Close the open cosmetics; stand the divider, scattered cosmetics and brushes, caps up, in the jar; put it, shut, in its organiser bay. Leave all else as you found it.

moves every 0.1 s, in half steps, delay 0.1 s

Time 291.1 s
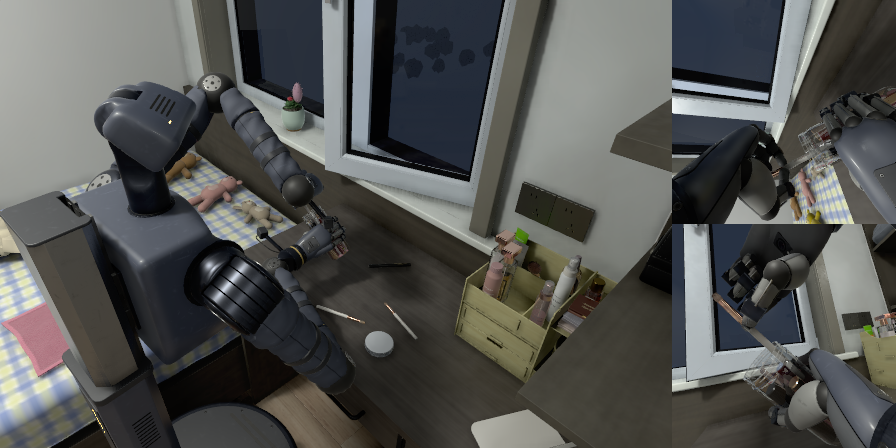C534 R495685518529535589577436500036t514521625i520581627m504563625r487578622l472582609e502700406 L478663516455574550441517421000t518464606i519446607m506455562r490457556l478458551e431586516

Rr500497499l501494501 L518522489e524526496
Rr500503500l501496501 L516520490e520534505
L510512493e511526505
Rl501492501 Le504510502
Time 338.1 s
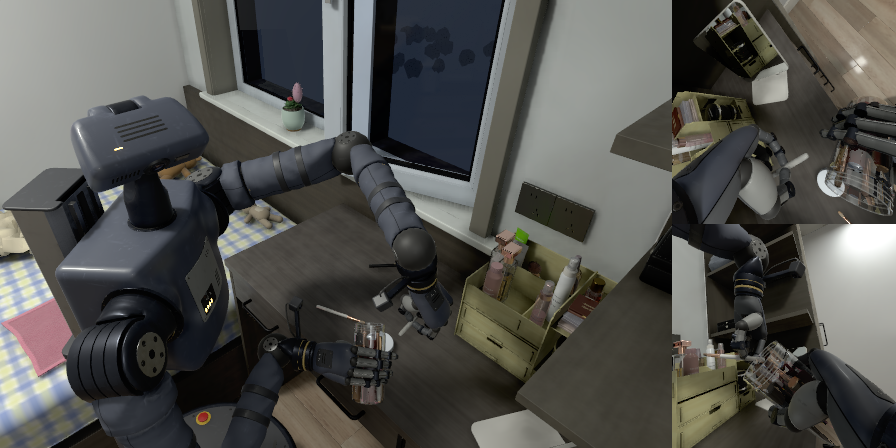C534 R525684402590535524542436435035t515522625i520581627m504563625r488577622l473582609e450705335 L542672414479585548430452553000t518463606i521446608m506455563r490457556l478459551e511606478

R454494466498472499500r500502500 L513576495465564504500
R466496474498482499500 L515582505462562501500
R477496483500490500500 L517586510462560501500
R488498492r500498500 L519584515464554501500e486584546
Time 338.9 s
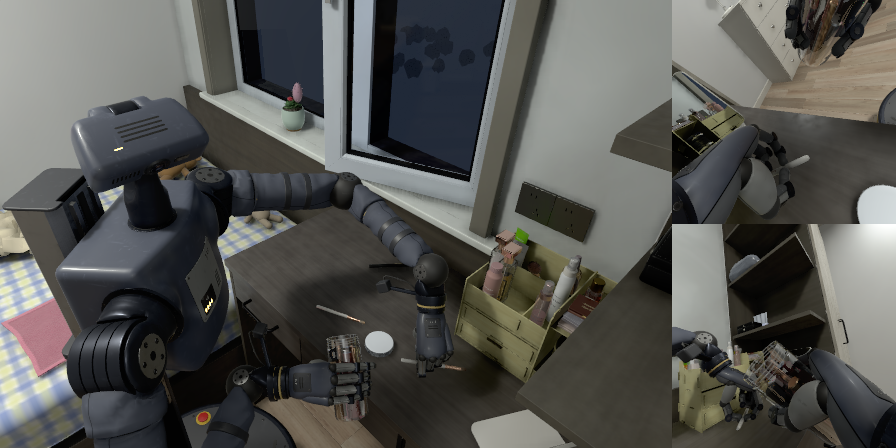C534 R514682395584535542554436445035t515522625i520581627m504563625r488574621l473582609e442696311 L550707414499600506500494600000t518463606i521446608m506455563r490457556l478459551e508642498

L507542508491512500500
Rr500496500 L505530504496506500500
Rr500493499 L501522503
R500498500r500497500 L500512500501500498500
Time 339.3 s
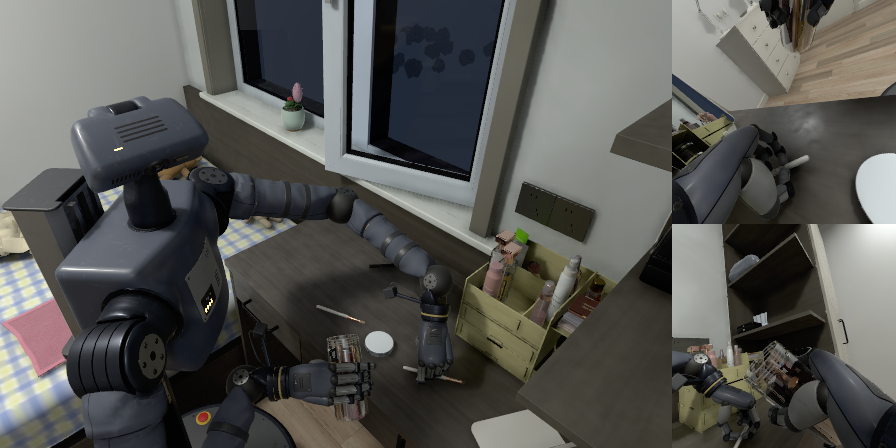C534 R514682395584535542554436445035t515522625i520581627m504563625r488576621l473582609e442696311 L552717416499600499509501600000t518463606i521446608m506455563r490457556l478459551e506652497

Rr500504501e507496499 Lt502494498i500508495
hold
hold
Lt501495498i499506496
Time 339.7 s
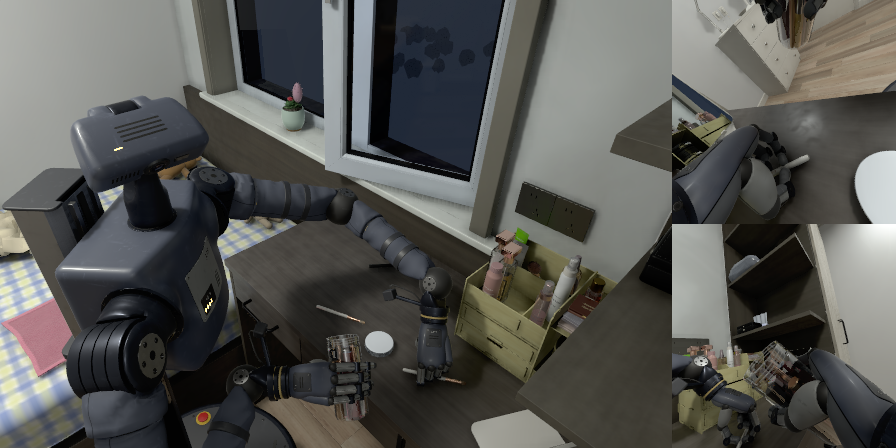C534 R514682395584535542554436445035t515522625i520581627m504563625r488578622l473582609e443695311 L552717416499600500509500600000t518464606i521447608m506455563r490457556l478459551e505653496

Rt498531492r500498499 Lt500498499i500502499
Lt500501500i501499500
Lt500502500i501498500
Rt498531493r500501500 Lt500503500i501497500
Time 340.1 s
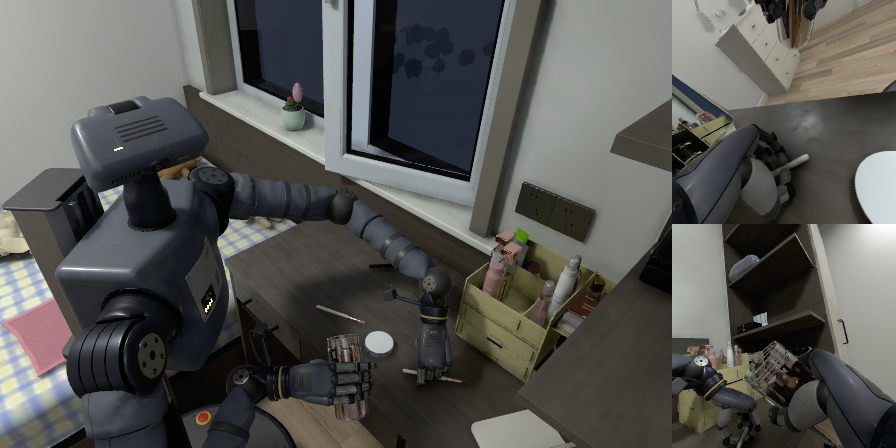C534 R514682395584535542554436445035t515522625i520581627m504563625r488576621l473582609e443695311 L552717416500600500509500600000t518465607i521445608m506455563r490457556l478459551e505653496

Lt500505501i500496500
Lt500507500i499490500m500501505r500500503l500501501
Rt499532492r500499500 Lt499504500m500501506r500501504l501502505
Li498494500m500500506r500502507l500501504
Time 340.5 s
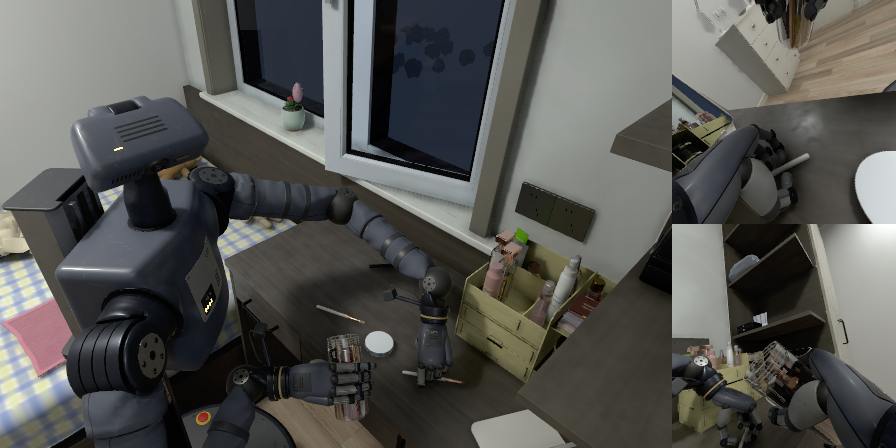C534 R514682395584535542554436445036t515521625i520581627m504563625r488577621l473582609e443695311 L552717416500600500509500600009t518471607i520438608m506456565r490458558l478459552e505653496

Li498498500m500500506l500501503
Rr500501500 L500496500t500499500i498501500m500500505r500499503l500500502
L500480500r500500502
L503460499m500500502r500500502l501500502e507476503
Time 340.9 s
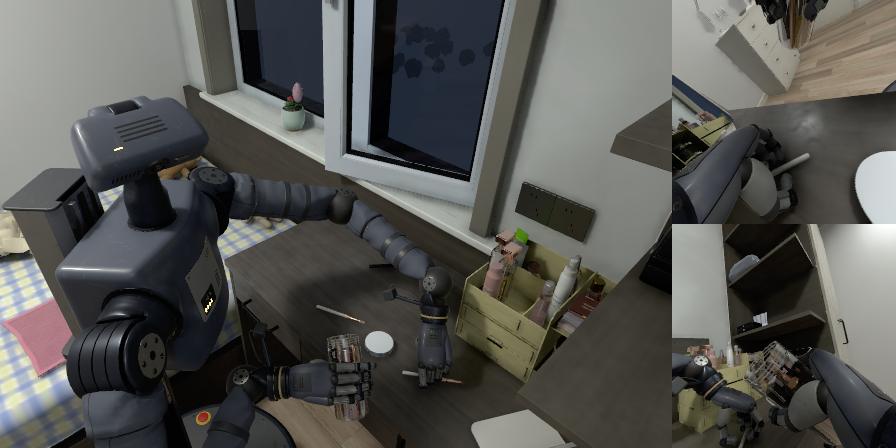C534 R514682395584535542554436445036t515522625i520581627m504563625r488577621l473582609e443695311 L552717416499600500509500600010t517471607i518435608m506456573r490459564l478460556e505653496

Rr500499500 L515438496498506495500e512466499
Rr500497500 L531428490497514488500r500501501l500500502e515464487
L551440484498522481500
Rr500503500 L563464482497524479500l500500501
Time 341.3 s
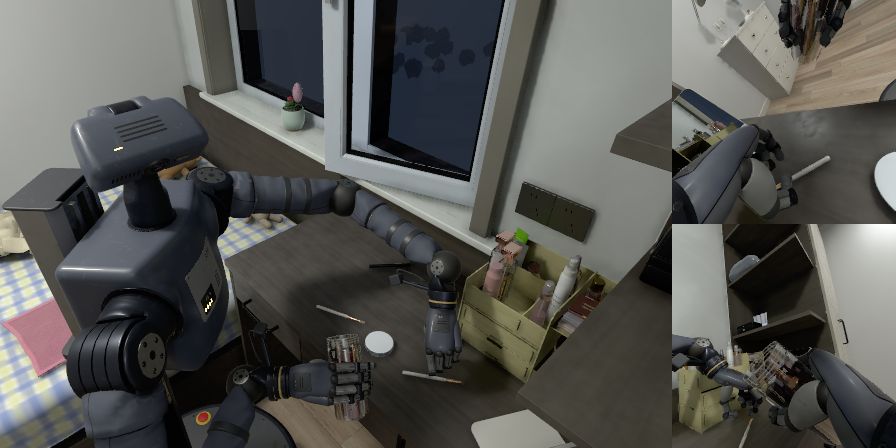C534 R514682395584535542554436445036t515522625i520581627m504563625r488575621l473582609e443695311 L558703414506600498516501599010t518470607i518435608m506456574r490460566l478461559e507646496

L547500488498516486500
L524526496499508493500
Rr500495500l500493501 L507524499
Rr500493499 L502508501
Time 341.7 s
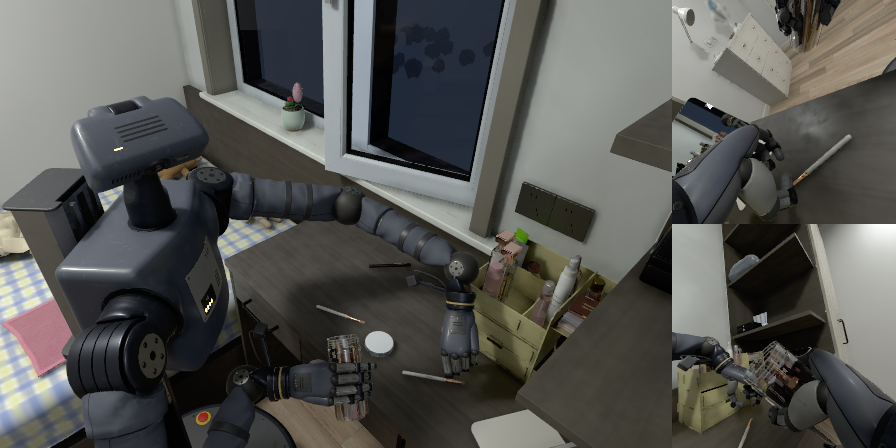C534 R514682395584535542554436445035t515522625i520581627m504563625r488577621l472582609e443695311 L567704412515599495526501596009t517470607i518435608m506456574r490460566l478461559e510647487

Rr500497500
Rr500505501
Rr500507501
Rr500504500
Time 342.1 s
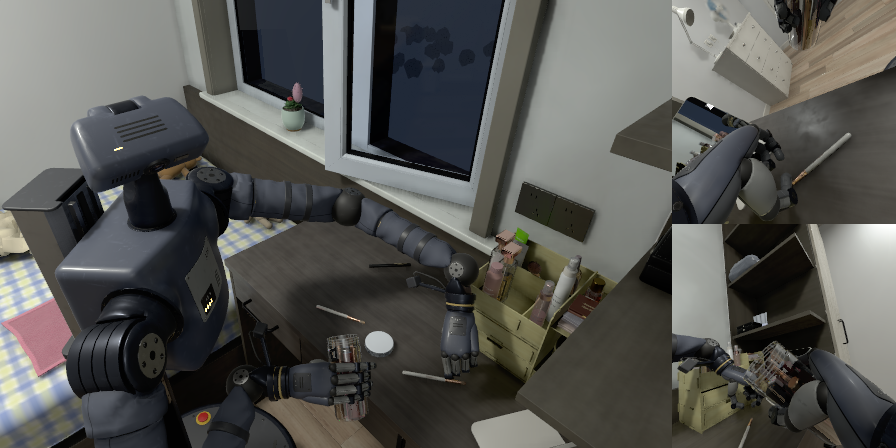C534 R514682395584535542554436445035t515522625i520581627m504563625r488577622l472582609e443695311 L567704412515599495526501596009t517470607i518435608m506456574r490460566l478461559e510647487

Rr500496499
Rr500492499l501493500
hold
Rr500504501
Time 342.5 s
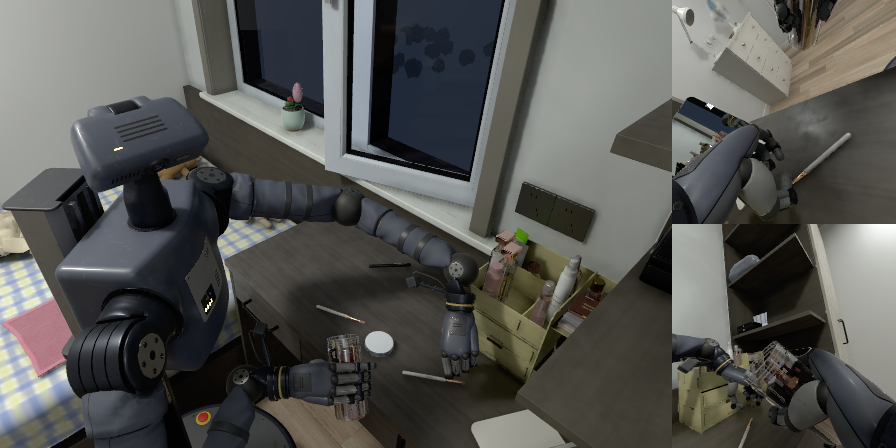C534 R514682395584535542554436445035t515522625i520581627m504563625r487573621l472582609e443695311 L567704412515599495526501596009t517470607i518435608m506456574r490460566l478461559e510647487

Rr500508501l501494501 L499504502
Rr500505500l501496501 L497522501500496500500
Rr500499500l501495501 L495542502500494500500
Rr500492499l500492501 L495548502500494500500
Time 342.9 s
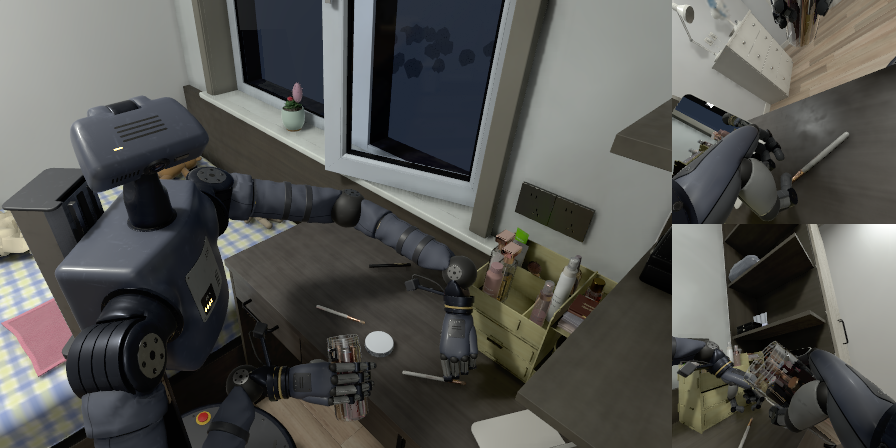C534 R514682395584535542554436445035t514522625i520581627m504563625r487578621l473583609e443695311 L566709412515599496524501597009t517470607i518435608m506456574r490460566l478461559e509650487

L495546502500494500500
Rt500531493r500503500 L498536499
Rr500508501l501491501 L498528499
Rr500505501l501492501 L498514499
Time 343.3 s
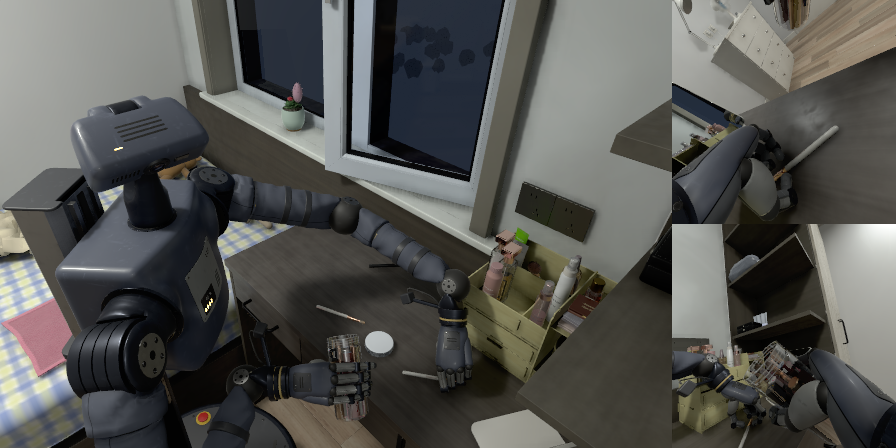C534 R514682395584535542554436445036t515522625i520581627m504563625r487576621l472582609e443695311 L566717412515599496521501598009t517470607i518435608m506456574r490460566l478461559e508654487

Rr500497500
Rr500492499 L499502502
Rr500496499 Lt500496500i500504501
Rr500504500 Lt500495500
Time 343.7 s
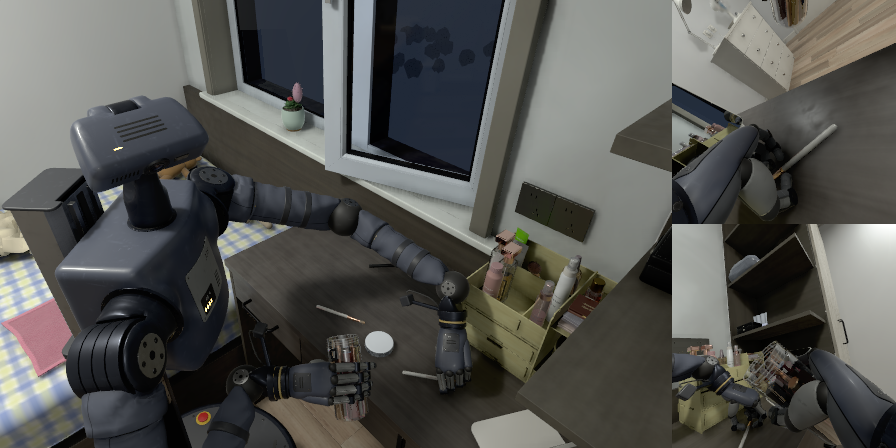C534 R514682395584535542554436445036t515522625i520581627m504563625r487573621l472582609e443695311 L565718412515599496521501598009t517470607i518436608m506456574r490460566l478461559e508655487

Li500505500
Li501505500
Rt500532492r500496500 Li501505500
Rr500493499 Lt500499500i501505501
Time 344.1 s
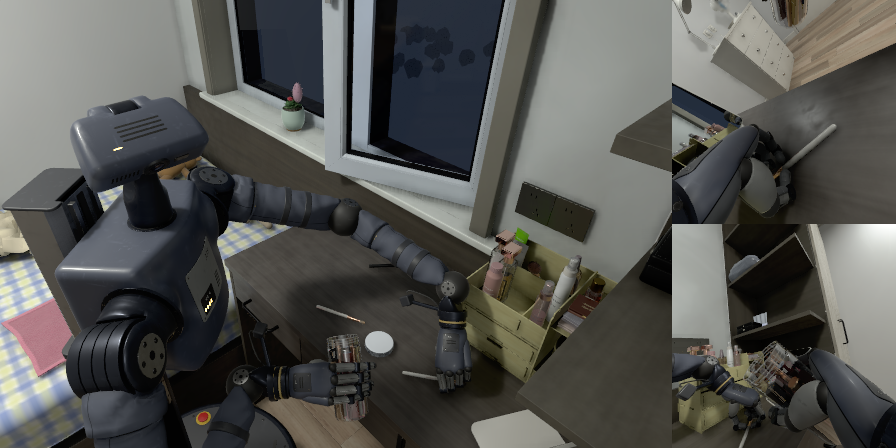C534 R514682395584535542554436445036t515522625i520581627m504563625r487578621l472582609e443695311 L565718412515599496521501598001t517465607i518442607m506456574r490460566l478461559e508655487

Rr500497500 Lt500498500i500504501
Rr500504500 Lt500497500i500505500
R500500500 Lt500500499i500501499
Lt501497497i501503498m500500499r500499499l501500499
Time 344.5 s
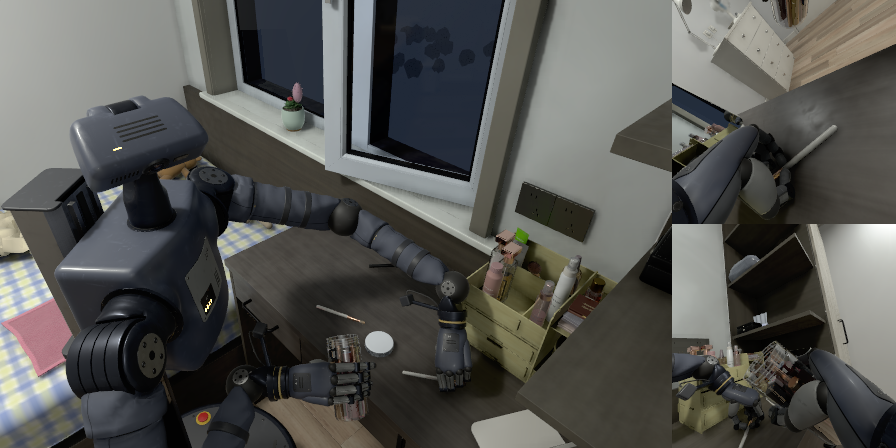C534 R514682395584535542554436445035t515522625i520581627m504563625r487576621l472582609e443695311 L565718412515599496521501598000t517465607i519446608m506456574r490460566l478461559e508655487

Rr500498500 Lm500500497r500500497l501500498
Rr500494499 Lt500496498l500500497
Rr500496500 Li500504499m500500497r500500497
Rr500503501 Lt500496499i500505498m500500497r500500497l500500498
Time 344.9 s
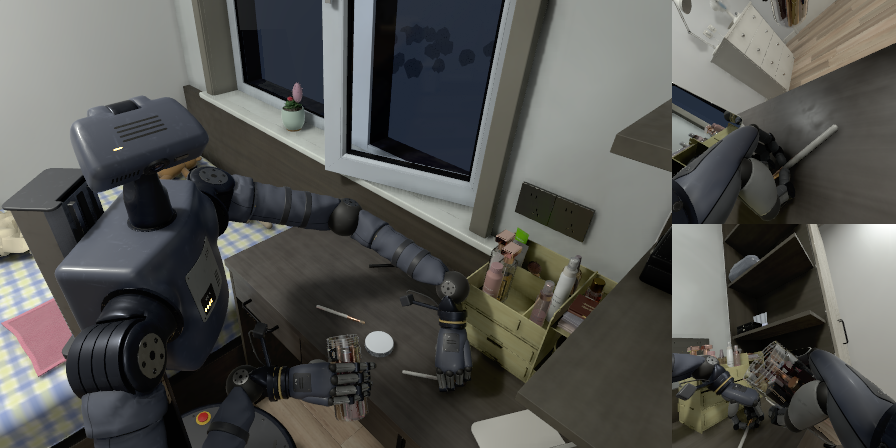C534 R514682395584535542554436445035t515522625i520581627m504563625r487574621l472582609e443695311 L565718412515599496521501598000t518464606i519445607m506456571r490460563l479460557e508655487

Lt501495498m500500497r500500497l501499498
R503500499 L502500501t501494498i501506497m500500497l501499498
R512500499500506500500 L502492501t501493497i501507496m500500497r500499498l500499498e503488503
R523502497500512500500r500498499 L500478500
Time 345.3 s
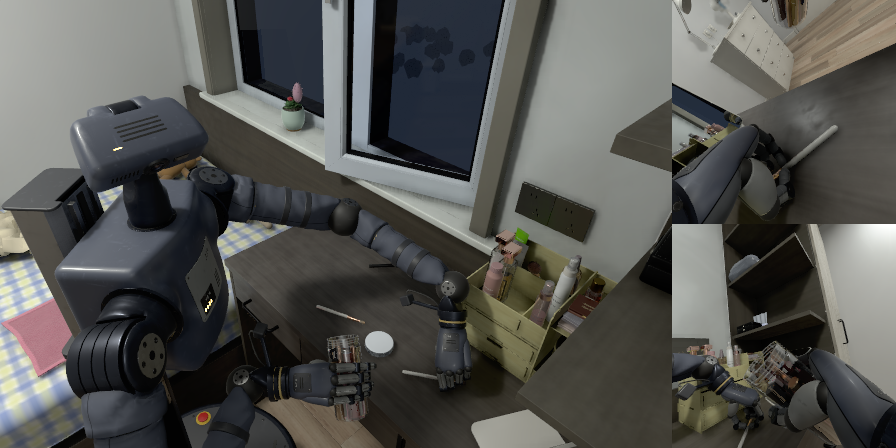C534 R515682395584535541553436445035t515522625i520581627m504563625r487578622l472582609e443695311 L565718412515599496522501598000t517464606i519446608m507456567r490460560l479460554e508655487

R537504497499522502500 L500460500t500494497i501506496m500500497r500499498l500499498
R546504495499530502500 L499444502t500497499i501504498r500499498
R555504494500538500500r500501500 L496422509503496499500m500499498
R560504494498542499500 L492400518503488499500r499499499e502438543
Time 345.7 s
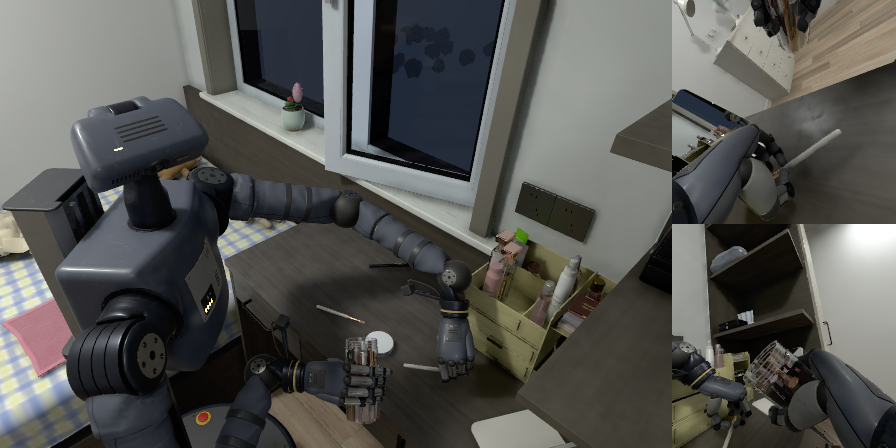C534 R524683393590535525543436436035t515522625i520581627m504563625r487576621l472582609e446700320 L565708413515599497521500598000t517464606i519446608m507456564r490459558l478458552e509650489

R557504495498540499500 L480392530505474498500m500500501e493426563
R552504497500534500500r500499500 L469396539511458496500t501496498i501505497m500500501
R541502497500524500500 L464404536510450493500t501495498
R528500495500516500500e524498529 L464412532508448493500i501506496m500500499r500499499
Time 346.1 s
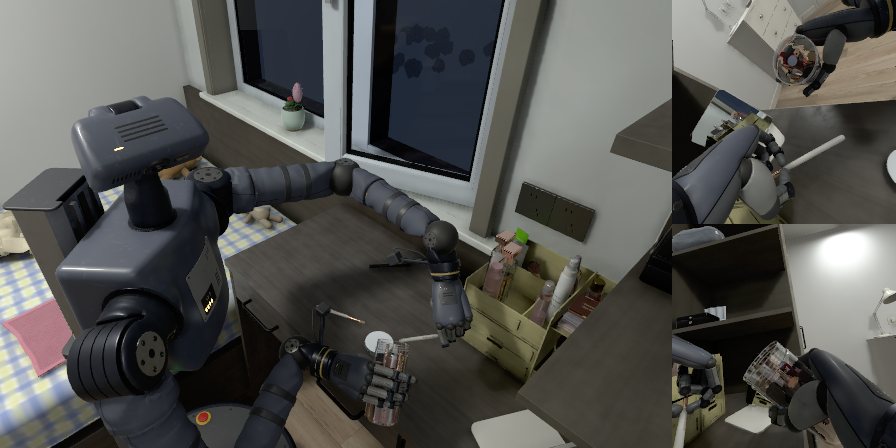C534 R537685391594535499523436427035t515522625i520581627m504563625r487577621l472582609e453704337 L561685420518598506497494600000t518464606i519446608m507455565r490458557l478458552e507635502

R514500498r500501500 L464418525507446490500t500494497i501507496l500500499
L465420519504444486500t500493497
L466424513503444484500m500499499
R498498499r500499500 L466426507503442479500
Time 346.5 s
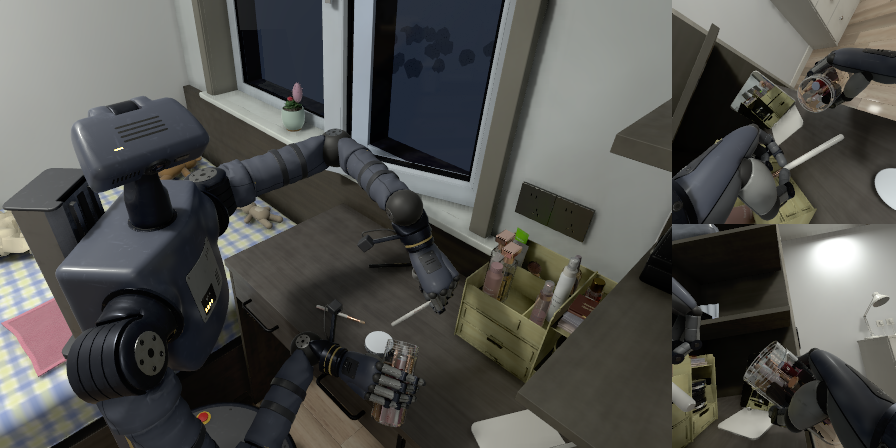C534 R539685390594535494519436426035t515522625i520581627m504563625r487577621l472582609e456704341 L553667426523596518457493590000t517464606i519446608m507455564r490457556l478458551e501620512

L466430498505438474500
L468436488508438468500e513434447
Rr500501500 L470446473511440466500e524434412
L471458463513444466500e529442388
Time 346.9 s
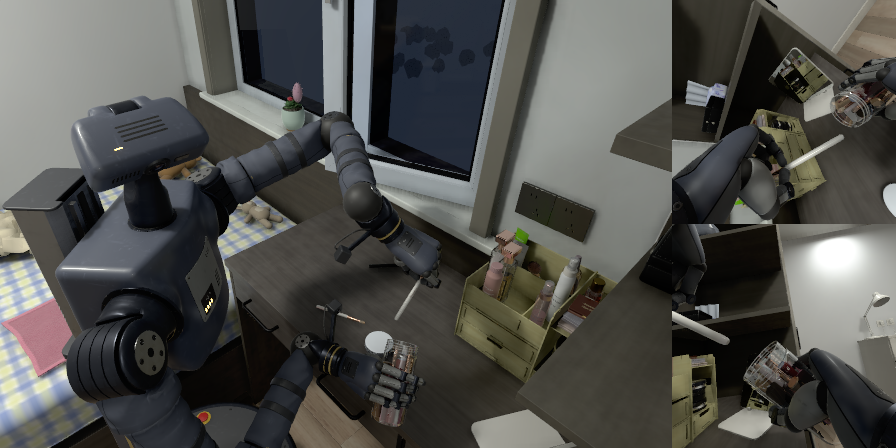C534 R539685390594535494519436426035t515522625i520581627m504563625r487576621l472582609e456704341 L546651426531589535421504561000t517464607i519446608m507455563r490457556l478458551e501607507

L475484458512460475500e525464393
Rr500499500 L481504459509478484500
L489510475505490494500
hold
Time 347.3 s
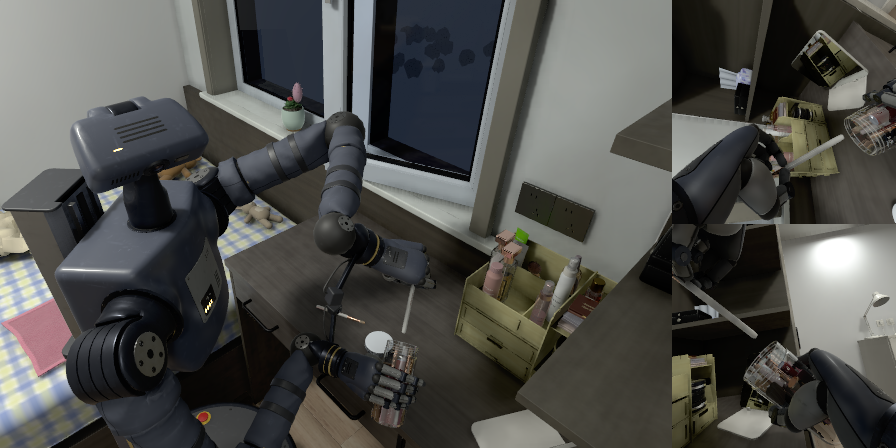C534 R539685390594535494519436426035t515522625i520581627m504563625r487577621l472582609e456704341 L542648418535580549410515541000t517464607i519446608m507455563r490457556l478458551e506598486

Rr500501500
hold
hold
Rr500499500
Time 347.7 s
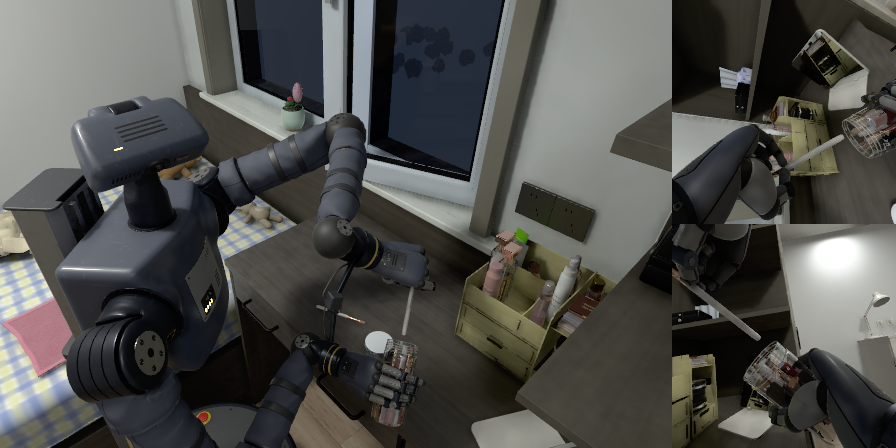C534 R539685390594535494519436426035t515522625i520581627m504563625r487577621l472582609e456704341 L542649418535580549409515540000t517464607i519446608m507455563r490457556l478458551e507598484

hold
hold
Rr500501500 L496502494504500500500
L493504486509502500500
L492508483
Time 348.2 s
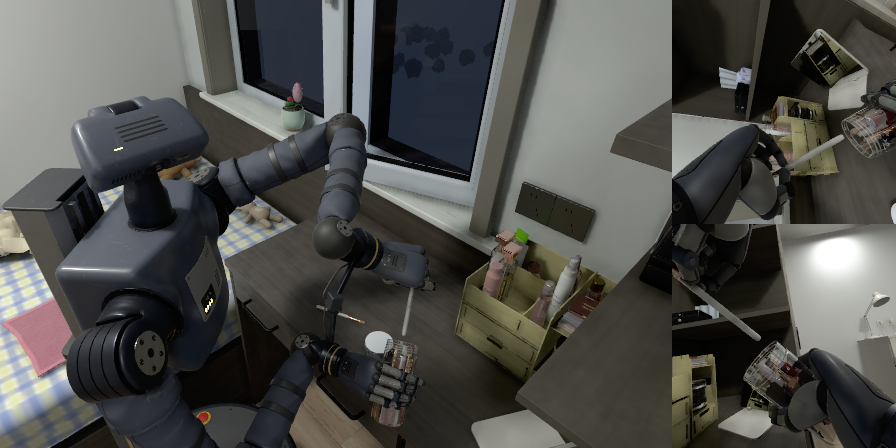C534 R539685390594535494519436426035t515522625i520581627m504563625r487576621l472582609e456704341 L541649418535579550409514540000t517464607i519446608m507455563r490457556l478458551e507598482

Rr500499500 L495512487
L497512488
L495510487
Rr500501500 L494508489
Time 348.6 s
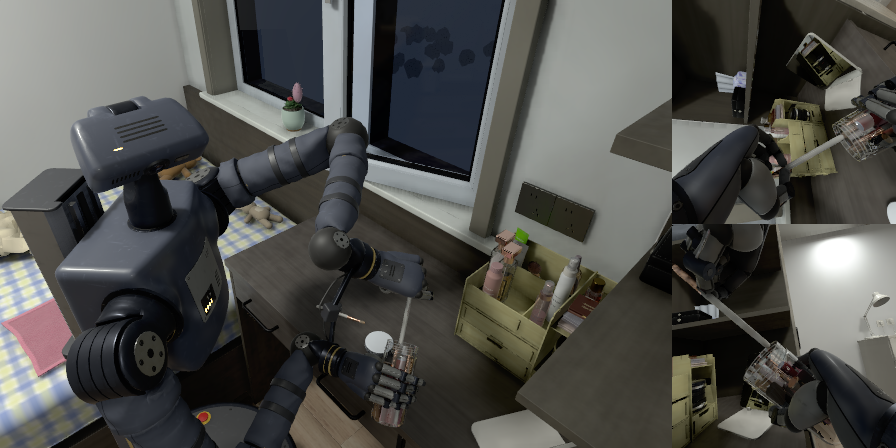C534 R539685390594535494519436426035t515522625i520581627m504563625r487576621l472582609e456704341 L540651414535578552410513541000t517464607i519446608m507455563r490457556l478458551e508599478

L495504491i502508495
L494504493
Rr500499500 L494504493
L495504491t501496498i500506496
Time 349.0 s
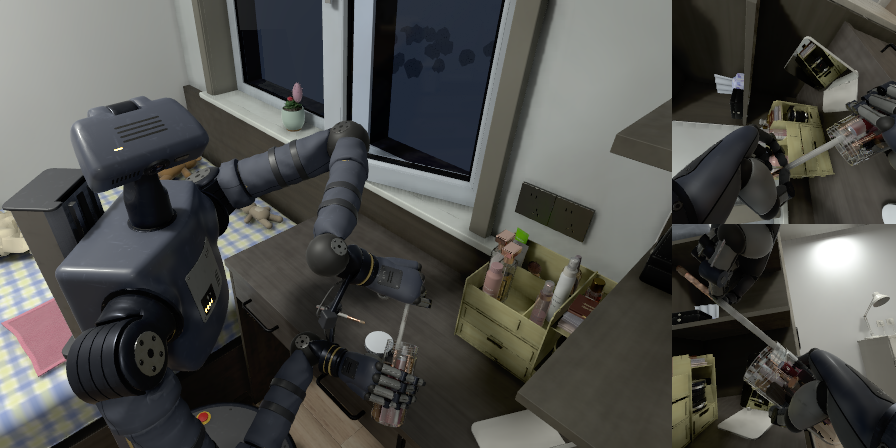C534 R539685390594535494519436426035t515522625i520581627m504563625r487577621l472582609e456704341 L539652412535578552410513541000t517464607i520446608m507455563r490457556l478458551e509600476

L495504491t500498499i499504497
Rr500501500 L494510489m500501502r500500501l501500501
L494516484
L496516485m500501502r500501502l501501502
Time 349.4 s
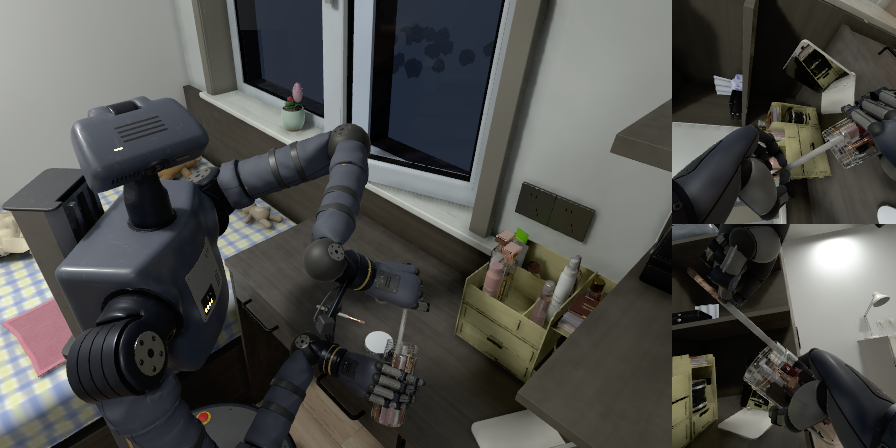C534 R539685390594535494519436426035t515522625i520581627m504563625r487576621l472582609e456704341 L538654410535578552410513541000t517465607i519447608m507455563r490457556l478458551e509601473

Rr500499500 L497512488
L500508491
L501506492
Rr500501500 L501506492
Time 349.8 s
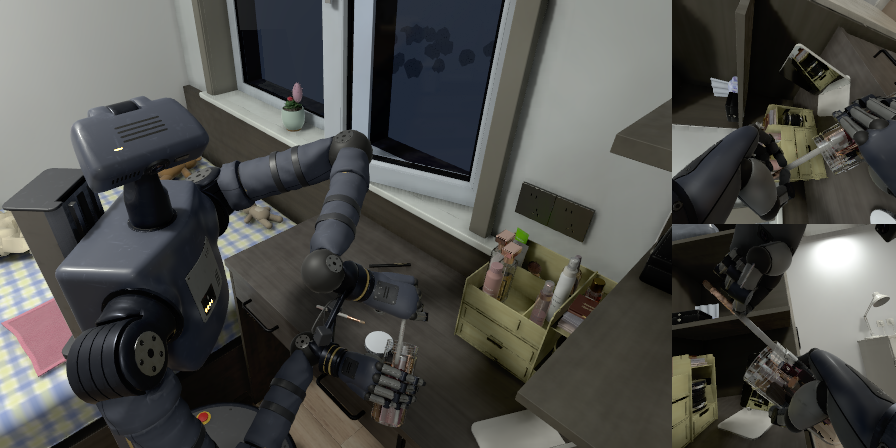C534 R539685390594535494519436426035t515522625i520581627m504563625r487576621l472582609e456704341 L538657407535578552410513541000t517465607i519447608m507456565r490458558l479459553e510602470

L500508491
L499514488
Rt500531493r500499500 L496518485e501504478
L493522481
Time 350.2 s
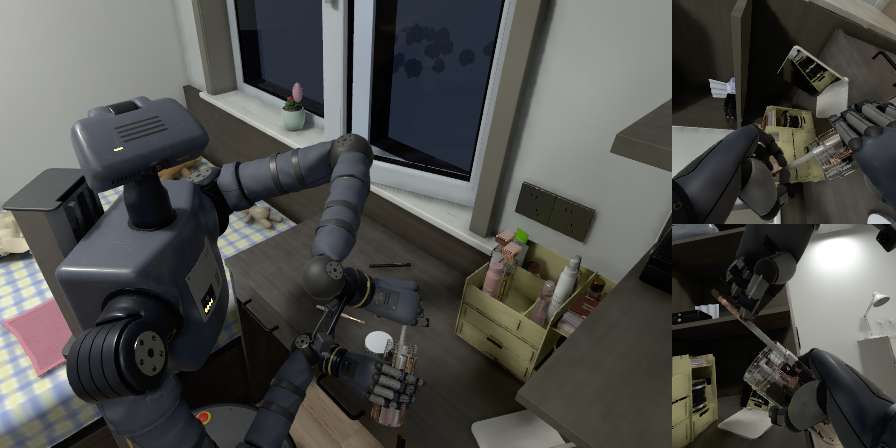C534 R539685390594535494519436426035t515522625i520581627m504563625r487577621l472582609e456704341 L538659405535578552410513541000t517465607i519447608m507456565r490458558l479459553e510604468

L492522479
Rr500501500 L493522481
L494520484
L496512489
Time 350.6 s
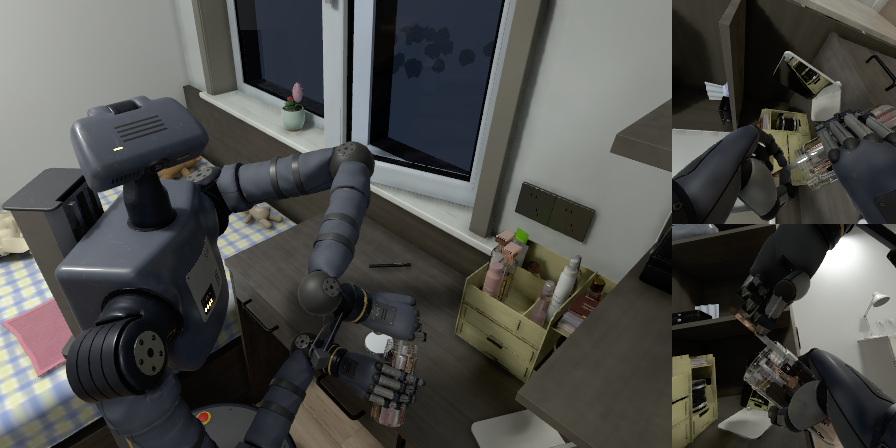C534 R539685390594535494519436426036t515522625i520581627m504563625r487576621l472582609e456704341 L536664401535578552410513541000t517465607i519447608m507456565r490458558l479459553e511606462

Rr500499500
hold
hold
Rr500501500
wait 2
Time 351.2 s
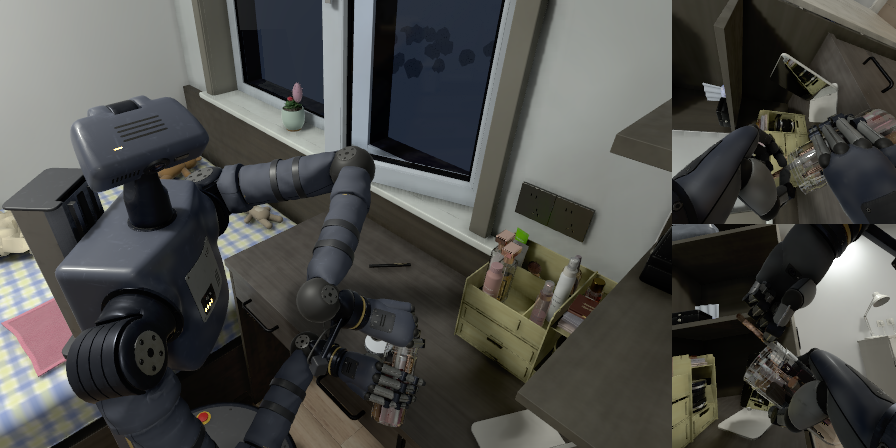C534 R539685390594535494519436426036t515522625i520581627m504563625r487577621l472582609e456704341 L536665399535578552410513541000t517465607i519447608m507456565r490458558l479459553e511607461

Rt499532492r500499500 Lt500498499i500502499
Lt499500500i500501500
Lt500502500i500498500
Rr500501500 Lt500503500i500497500
Lt501504500i500496500
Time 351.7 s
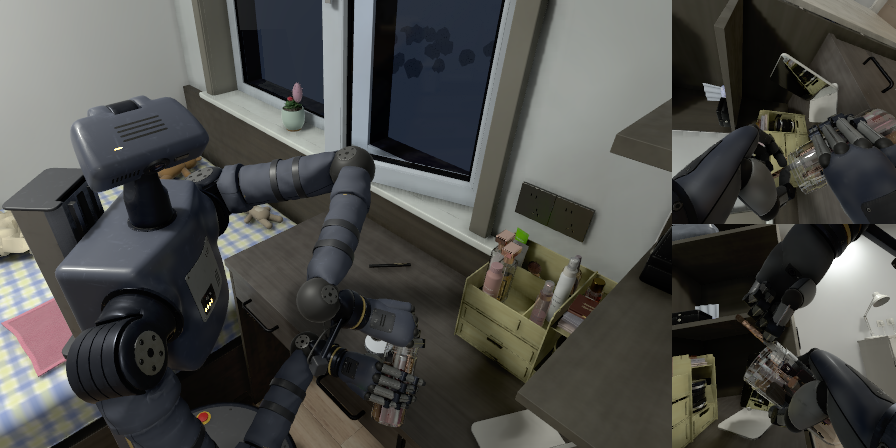C534 R539685390594535494519436426035t515522625i520581627m504563625r487576621l472582609e456704341 L536665399535578552410513541000t517465607i519446608m507456565r490458558l479459553e511607461

Lt500504500i499492500m500501504r500501503l500501502
Rr500499500 Lt500501500m500500506r500502503l500501504
Lm500500506r500502504
R498498505499498502500 L500492509t500502500i499497500m500500505r500501503l500501504
